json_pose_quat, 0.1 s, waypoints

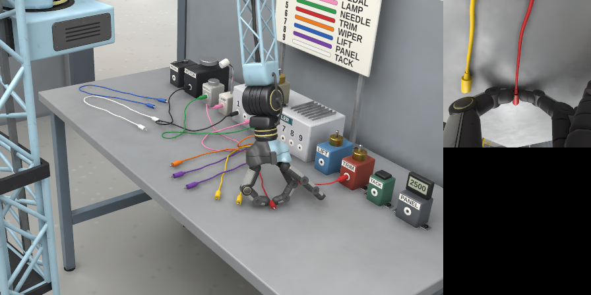R 517 -314 4, -9 -28 -95, 82 -56 9, 6, tips 0 -17 156, 30 129 153, 0 12 159, -30 125 156. Camera -596 -1159 866, 65 61 -45, 70 -72 4
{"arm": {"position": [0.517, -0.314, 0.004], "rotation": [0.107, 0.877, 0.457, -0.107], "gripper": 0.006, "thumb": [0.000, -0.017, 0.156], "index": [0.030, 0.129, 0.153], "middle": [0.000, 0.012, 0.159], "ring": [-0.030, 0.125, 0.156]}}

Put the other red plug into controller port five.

{"arm": {"position": [0.517, -0.313, 0.000], "rotation": [0.110, 0.875, 0.459, -0.106], "gripper": 0.000, "thumb": [0.000, -0.006, 0.151], "index": [0.030, 0.127, 0.155], "middle": [0.000, -0.011, 0.144], "ring": [-0.030, 0.126, 0.155]}}
